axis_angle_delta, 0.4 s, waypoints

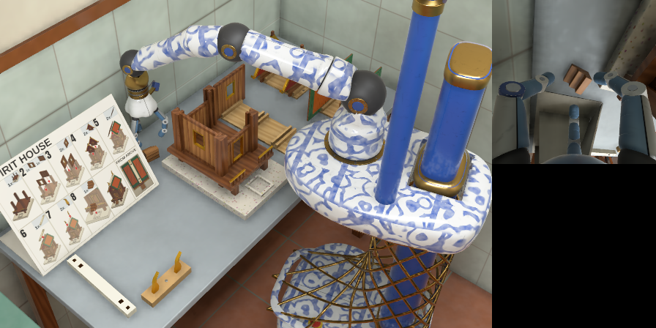R 673 46 78, -5 3 -100, -86 50 6, 69, tips 0 -42 147, 37 21 146, -37 21 146. Base. Camera -162 1260 1408, 27 -65 -71, -92 -39 0

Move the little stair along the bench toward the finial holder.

position: 0.4 0.6 -5.1; rotation: -0.75 -0.55 0.37 1.2; gripper: 6.9; thumb: 0.0 0.0 0.0; index: 0.0 -0.1 0.0; middle: 0.0 0.0 0.0
base: 0.0 0.0 0.0
